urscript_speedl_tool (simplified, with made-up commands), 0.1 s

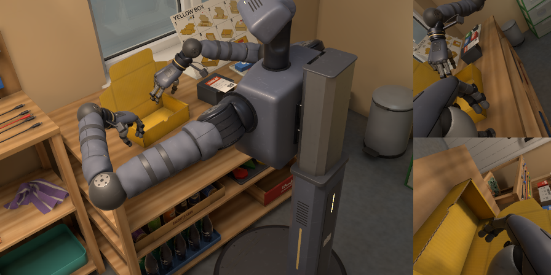R -225 948 1490, -27 92 29, -74 -1 -67, 68, tips 15 5 124, 24 89 126, 6 89 125, -10 40 66, -21 39 60. L -303 922 1193, 9 99 14, -58 17 -80, 30, tips 14 -24 125, 24 -69 125, 7 -69 126, -10 -40 66, -21 -40 60. Base. Camera 1064, -4 62 79, 100 6 0

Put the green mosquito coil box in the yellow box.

right: speedl(in_tool([-0.018, -0.222, -0.014, 0.03, 0.01, 0.11]), a=5)
right: rq_move(72)
right: set_thumb([0.000, 0.000, 0.000])
right: set_index([0.000, 0.000, 0.000])
right: set_middle([0.000, 0.000, 0.000])
right: set_ring([0.000, 0.000, 0.000])
right: set_little([0.000, 0.000, 0.000])
left: speedl(in_tool([0.000, 0.000, 0.000, 0.00, 0.00, 0.00]), a=5)
left: rq_move(175)
left: set_thumb([0.000, 0.000, 0.000])
left: set_index([0.000, 0.000, 0.000])
left: set_middle([0.000, 0.000, 0.000])
left: set_ring([0.000, 0.000, 0.000])
left: set_little([0.000, 0.000, 0.000])
set_base([0.000, 0.000, 0.00])
